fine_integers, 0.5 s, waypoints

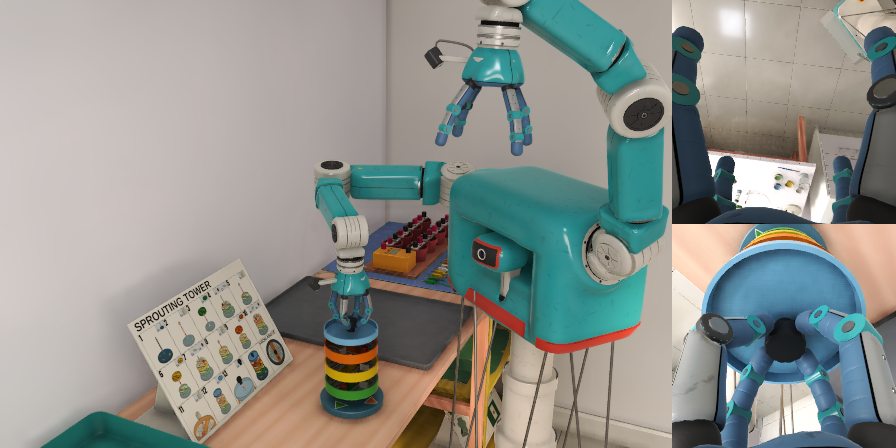R 394 -148 212, 0 -1 -100, -72 -69 1, 27, tips 0 -19 123, 21 0 123, 0 21 123, -20 0 124. L 394 335 715, 9 0 -100, 0 -100 0, 126, tips 0 73 123, 73 0 123, 0 -73 123, -73 0 123. Base. Camera 974 1163 916, -37 -88 -31, -92 39 -2
39425,-14816,21215,28818,-12233,45,2667,0,-1914,12309,2052,0,12322,0,2093,12338,-1967,0,12376,39371,33512,71527,31379,0,1450,12610,0,7272,12312,7280,0,12308,0,-7280,12308,-7280,0,12308,0,0,0

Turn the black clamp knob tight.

39416,-14863,21012,20840,-23362,96,897,0,-850,11806,345,0,11496,0,410,11527,-130,0,11486,39396,33497,71520,31380,0,1445,12610,0,7273,12311,7281,0,12308,0,-7281,12308,-7280,0,12308,17,0,0
